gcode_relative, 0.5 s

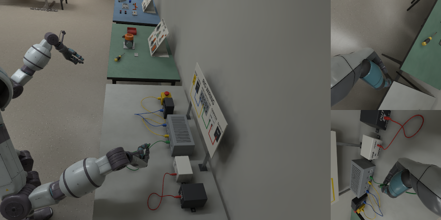R 638 -545 947, 77 61 -17, 16 -46 -87, 0, tips 23 45 153, 25 70 154, 8 56 79. L 668 432 967, 68 -64 -37, 0 -50 86, 10, tips 22 -36 153, 23 -80 155, 9 -54 93. Base. Camera 168 -1133 1885, 52 55 -65, 79 -60 14

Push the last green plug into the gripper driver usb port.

T1 G91 G1 X31.8 Y-56.0 Z-34.3 A14.6 B7.9 C-11.7 S0.0
T2 G91 G1 X0.0 Y0.0 Z0.0 A0.0 B0.0 C0.0 S10.5
